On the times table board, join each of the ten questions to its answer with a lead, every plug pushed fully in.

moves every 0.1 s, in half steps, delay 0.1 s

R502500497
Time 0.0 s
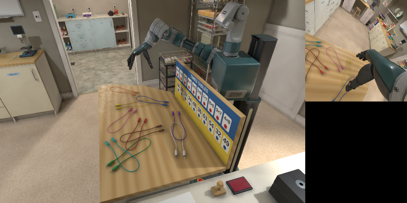C533 R479595480501600500400501502096t515488623i521606624m504606625r487607622l472604602e526571555

Rm500498500
Ri498500500m500481499r500489501l500498501
Ri496500500m500456485r500458494l502476507
Ri495500500m502446462r502437467l506446496
Rm502461457r503452448l507440467
Ri498500500m502485471l504464455
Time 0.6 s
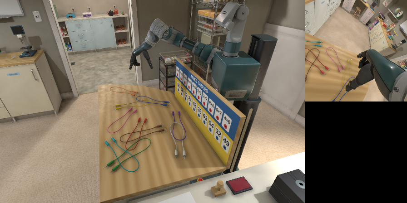C533 R479595480501600500400501502075t515488623i516605624m505551597r489548600l476560604e526571555

R501498498m501496488l501491467
Rm500499494l500501488
Rm500500496r500501495l501501495
R504496498l501501496
R504488498r500500498e500490503
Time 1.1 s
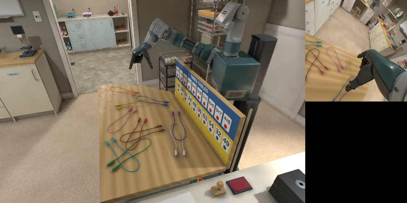C533 R479594480501600500400501502072t515488623i515606624m506543575r490540568l479539561e526571555

R502474497r500500499l500500499e500476503
R502462497e499464502
R502454497e500456500
R501446498e500452500
R501440498e501450498
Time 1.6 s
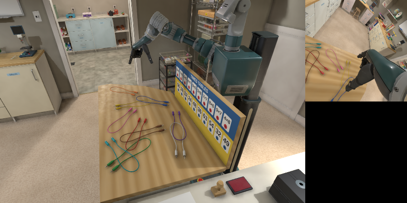C533 R479586480501600500400501502072t515488623i515606624m506544575r490540566l479539559e526564555

R502448497e500454500
R502454497e500456500
R502456497e500458503
R503458500e500458503
R504454498e500458503
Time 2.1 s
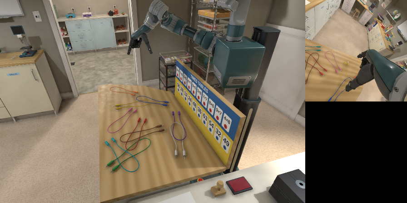C533 R479573480501600500400501502072t515488623i515606624m506544575r490540566l479539559e526552554

R502454497e500458500
R502456497e500460500
R502460497e500462503
R501458498e500460503
R501456498e500458503
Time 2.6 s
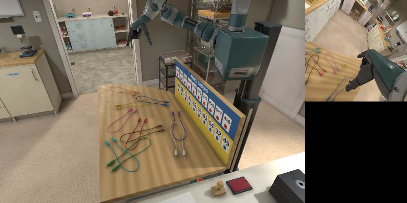C533 R479562480501600500400501502072t515488623i515606624m506544575r490540566l479539559e526540554

R502456497e500458503
R504456498e499458502
R504460498e500460503
R502470497e499464504
R502482497
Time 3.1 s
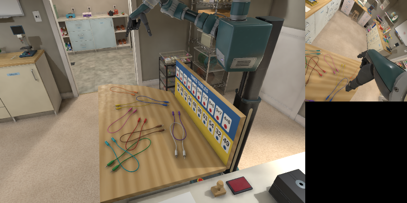C533 R479551480501600500400501502072t515488623i515606624m506544575r490540566l479539559e526529554

hold
hold
B500499502
B502497508
B505493519
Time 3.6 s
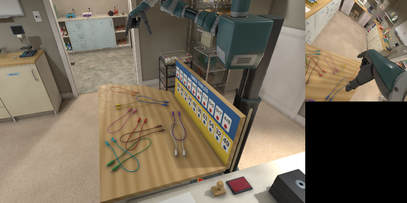C533 R479549480501600500400501502072t515488623i515606624m506544575r490540566l479539559e526526555

B508488532
B511484543
B514480553
B517477561
B519474569
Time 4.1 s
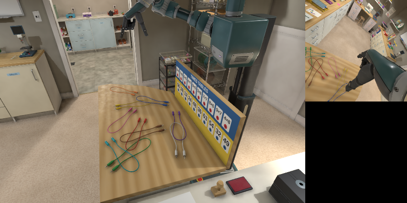C533 R473549469501600500401501488072t515488623i515606624m506544575r490540566l479539559e512527551

B520473575
B521471580
B522470582
B522470583
B522471581
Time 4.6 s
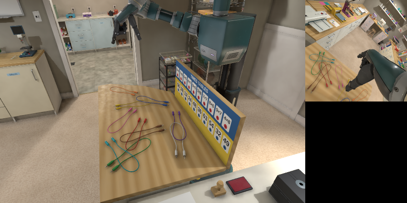C533 R467549446501600500408501461072t515488623i515606624m506544575r490540566l479539559e482526535

B521472579
B520473574
B518475568
B516478560
B513481552
